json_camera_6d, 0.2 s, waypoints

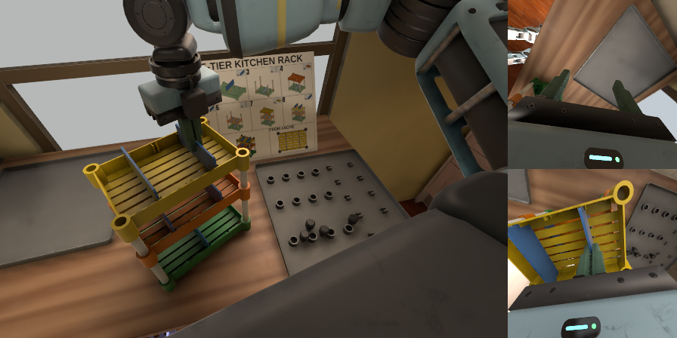R -109 -48 428, 0 70 72, 75 -47 46, 2. L -510 30 351, 0 70 72, -67 -53 52, 80. Base. Camera 546, 0 -70 -71
{"right": {"position": [-0.109, -0.048, 0.428], "rotation": [-0.659, -0.539, 0.525, 0.752, -0.471, 0.462], "gripper": 0.002}, "left": {"position": [-0.510, 0.030, 0.351], "rotation": [-0.744, 0.476, -0.469, -0.669, -0.533, 0.518], "gripper": 0.080}, "base": [0.000, 0.000, 0.000]}

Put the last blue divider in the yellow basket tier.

{"right": {"position": [-0.110, -0.048, 0.429], "rotation": [-0.659, -0.539, 0.525, 0.752, -0.471, 0.462], "gripper": 0.018}, "left": {"position": [-0.510, 0.030, 0.351], "rotation": [-0.744, 0.476, -0.469, -0.668, -0.534, 0.518], "gripper": 0.080}, "base": [0.000, 0.000, 0.000]}
